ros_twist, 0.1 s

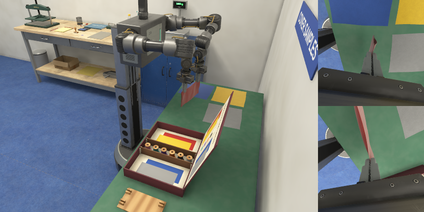R 392 -60 986, -1 0 -100, 98 -17 -1, 2. L 425 125 986, 0 -1 -100, 98 -18 0, 2. Base. Camera 837 -1337 1752, -37 74 -56, 89 45 0

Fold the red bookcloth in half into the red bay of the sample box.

right_twist: {linear: {x: 0.000, y: 0.027, z: 0.038}, angular: {x: 0.00, y: 0.01, z: -0.31}}
right_gripper: {position: 0.001}
left_twist: {linear: {x: 0.054, y: 0.012, z: 0.037}, angular: {x: 0.00, y: 0.01, z: -0.35}}
left_gripper: {position: 0.000}
cmd_vel: {linear: {x: 0.000, y: 0.000}, angular: {z: 0.00}}
